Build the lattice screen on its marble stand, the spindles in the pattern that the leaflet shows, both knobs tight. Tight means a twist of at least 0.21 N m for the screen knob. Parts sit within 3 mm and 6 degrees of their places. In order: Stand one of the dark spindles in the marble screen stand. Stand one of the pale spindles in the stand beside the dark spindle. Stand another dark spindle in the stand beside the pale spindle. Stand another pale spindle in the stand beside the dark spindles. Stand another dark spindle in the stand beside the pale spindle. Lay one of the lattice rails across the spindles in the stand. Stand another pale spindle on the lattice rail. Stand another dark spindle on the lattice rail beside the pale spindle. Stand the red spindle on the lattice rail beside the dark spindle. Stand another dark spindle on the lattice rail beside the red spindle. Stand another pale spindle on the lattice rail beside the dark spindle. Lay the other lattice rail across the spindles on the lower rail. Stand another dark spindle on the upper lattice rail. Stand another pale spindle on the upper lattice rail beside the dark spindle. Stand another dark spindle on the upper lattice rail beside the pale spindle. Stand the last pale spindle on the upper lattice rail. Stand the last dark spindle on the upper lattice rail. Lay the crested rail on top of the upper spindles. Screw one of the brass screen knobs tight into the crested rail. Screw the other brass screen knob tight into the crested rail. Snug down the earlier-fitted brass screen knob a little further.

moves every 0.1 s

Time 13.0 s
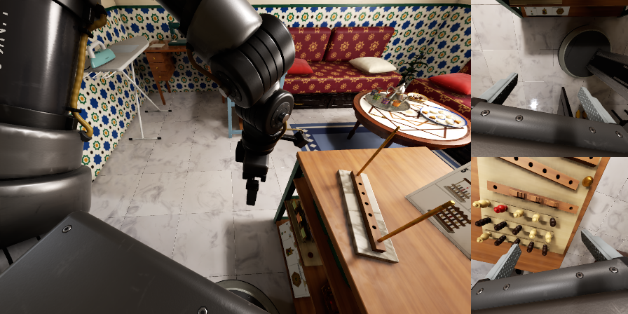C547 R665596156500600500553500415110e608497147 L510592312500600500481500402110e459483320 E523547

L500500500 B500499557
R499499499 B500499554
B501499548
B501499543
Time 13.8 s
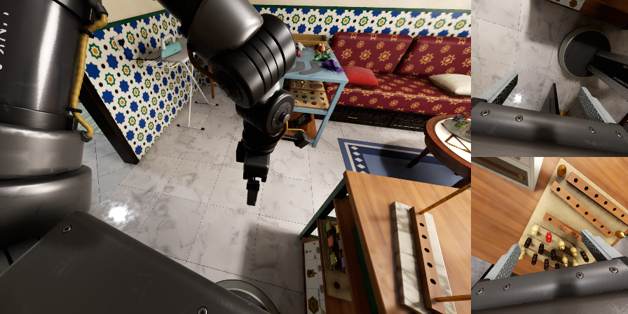C547 R665595156500600500553500415110e608497148 L510592312500600500481500402110e459483320 E523547

R500500500 B500499517
R500500499 B500499512
B501499506
hold
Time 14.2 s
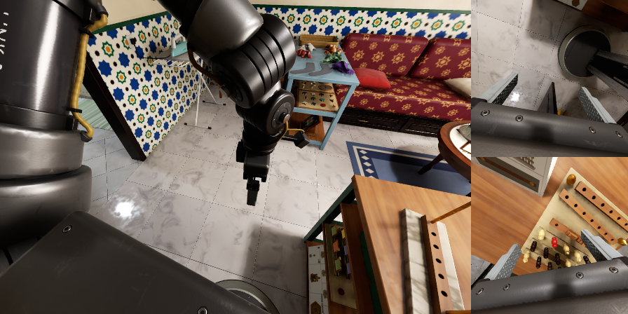C547 R665595155500600500553500415110e608497147 L510592312500600500481500402110e460483320 E523547

L501500500
hold
hold
R499500500
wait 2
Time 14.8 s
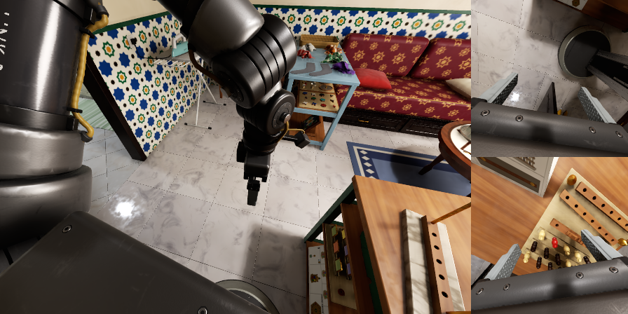C547 R665595155500600500553500415110e608497147 L511592312500600500481500402110e460483320 E523547

B500500500
E492499
E473498
E444496
E412493
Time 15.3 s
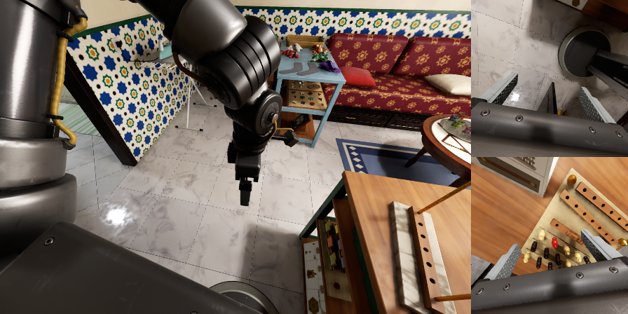C546 R671596171500600500561500421110e615497157 L503592312500600500490500400110e452483316 E518546

E383491
E360489
E345488
E339488
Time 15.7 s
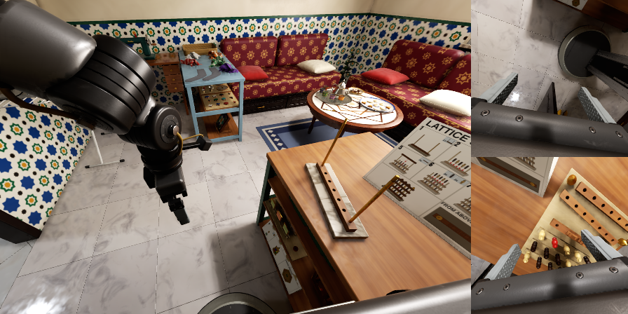C544 R678596254500600500590500456110e634498216 L465593305500600500536500407110e417484286 E492544

E344488
E357489
E379490
E407493
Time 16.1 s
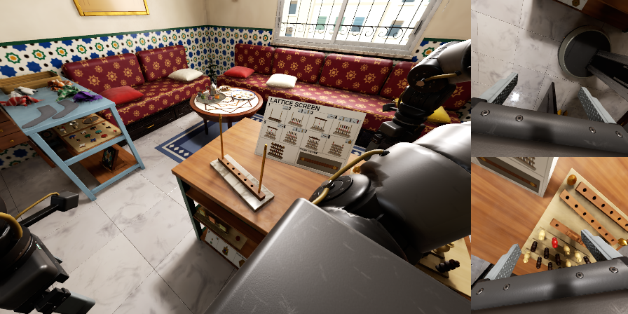C541 R616598366500600500596500526110e607499309 L422594263500600500589500454110e399485217 E450541

E441495
hold
hold
hold
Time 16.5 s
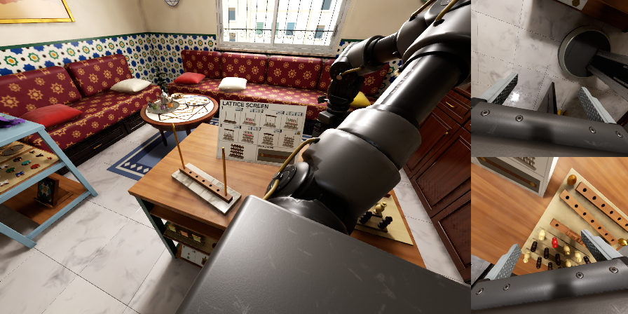C540 R586598386500600500589500545110e589500329 L416594247500600500596500472110e403486198 E439540

hold
hold
hold
R499505492
R498511483501501501500
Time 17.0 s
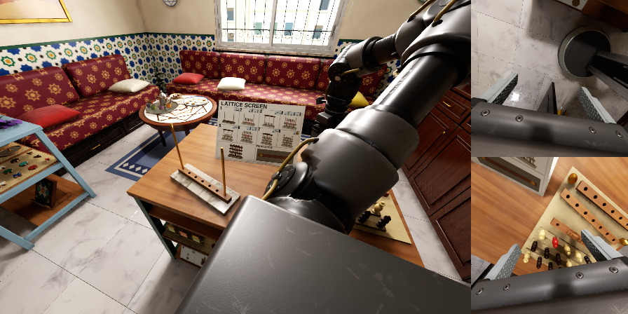C540 R585599385500600500589500546110e589500329 L416594247500600500596500473110e403486197 E438540

R498518474503502501500
R498524468504502502492
R495529465504503502500
R493532464505504503466
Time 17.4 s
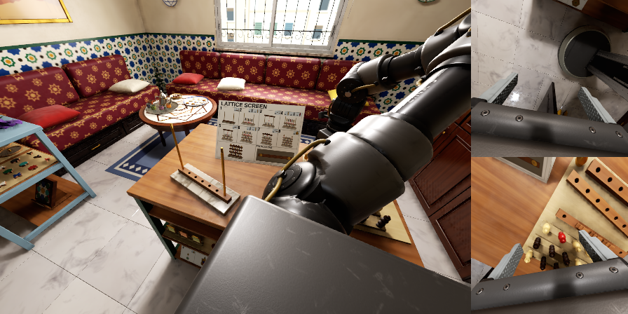C540 R583610373497600505591500542095e597504320 L416594247500600500596500473110e403486197 E438540

R489534467507505503500
R486534471510506504460
R484532475511507505500e520522477
R486527479511507505480e509509486
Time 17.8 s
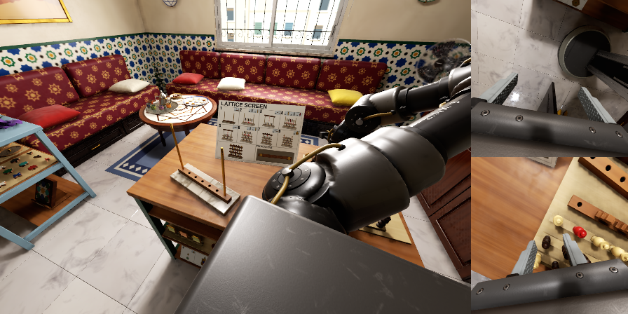C540 R577623361493598519594500534042e606512309 L416594247500600500596500473110e403486197 E438540

R491517484507505503500e497494498
R497509488504503501500e492487503
R500503494e493490504
hold
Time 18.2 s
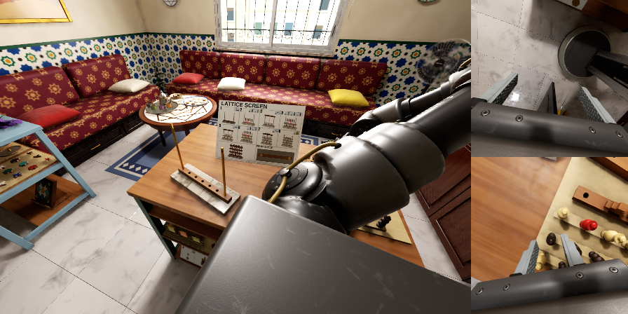C540 R576626357492597525595500531042e605509309 L416594247500600500596500473110e403486197 E438540

hold
hold
hold
R499508500e499502508
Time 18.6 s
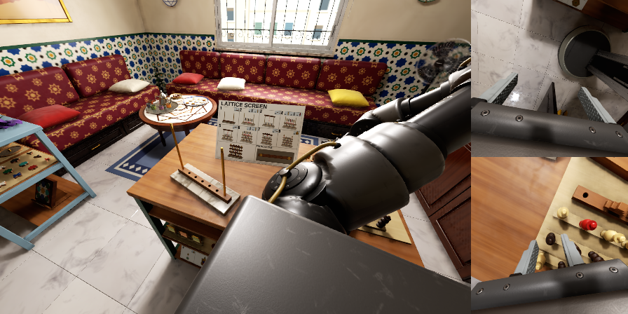C540 R576627357492597525595500531042e604509310 L416594247500600500596500473110e403486197 E438540

R499516501e497505518
R500525501e497510525
R501528501e498514526
R500525500e501516519
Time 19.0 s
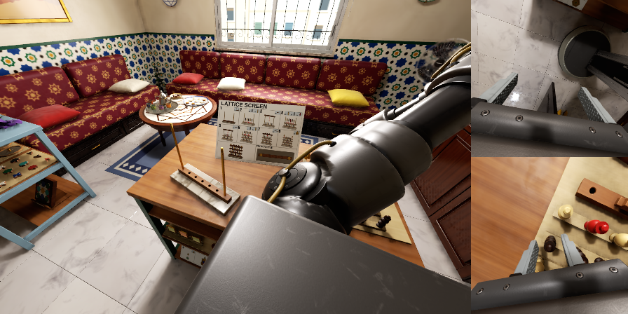C540 R576635358492597524595500531042e603513318 L416594247500600500596500473110e403486197 E438540

R500517500e503514511
R500509499e503509504
Re501503502
hold
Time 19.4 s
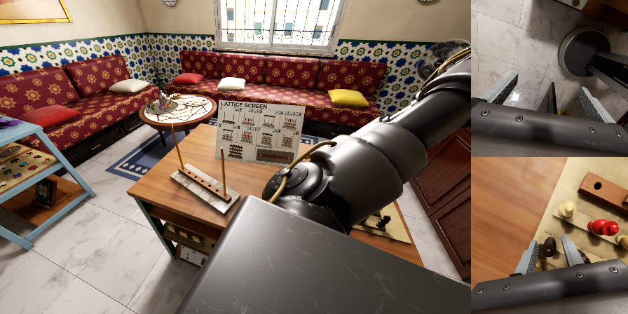C540 R576640358492597525595500531042e604517321 L416594247500600500596500473110e403486197 E438540

R500500500500500500460
R500500500500500500460
R500500500500500500461
hold
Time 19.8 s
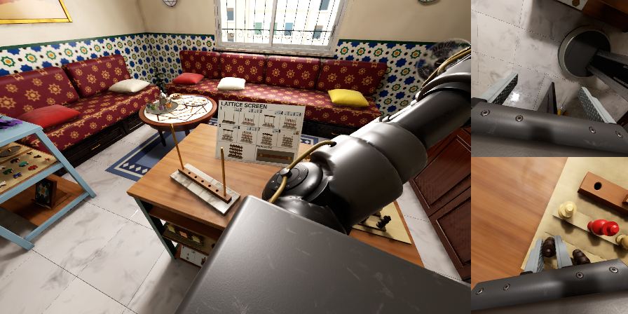C540 R576640358492597525595500531020e604517321 L416594247500600500596500473110e403486197 E438540

hold
hold
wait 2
R500489500
R498479501
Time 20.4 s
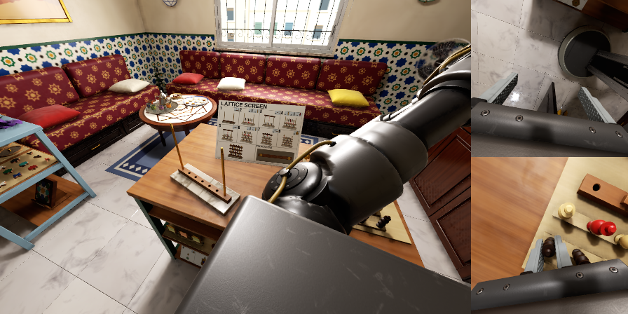C540 R576638358492597525595500531020e603516321 L416594247500600500596500473110e403486197 E438540

R488473504
R476473509
R464472515
R457472519
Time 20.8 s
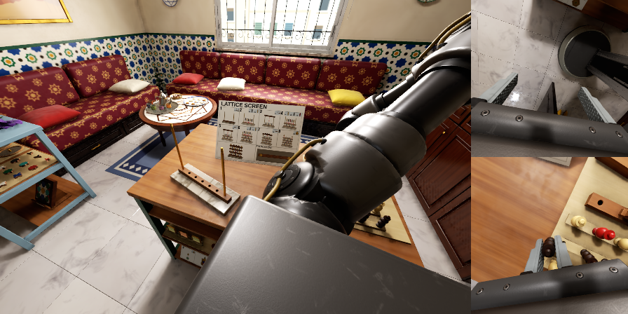C540 R566627362492597525595500531020e597506323 L416594247500600500596500473110e403486197 E438540

R452473520
R451475519
R449478519
R448481519
